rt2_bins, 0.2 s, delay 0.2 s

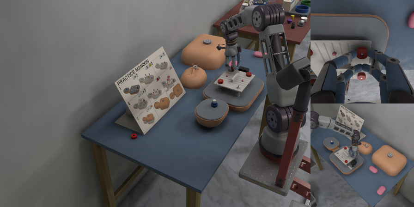R 696 -383 122, -20 -2 -98, 2 -100 1, 22, tips 19 -19 146, 18 19 146, -18 5 142, -18 -6 141. Base. Camera 129 1196 1108, 47 -65 -60, -83 -55 -5

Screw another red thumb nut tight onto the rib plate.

0 131 132 128 128 128 42 239 128 128 128 128 128 128 128 128 128 128 128 128 128 128 128
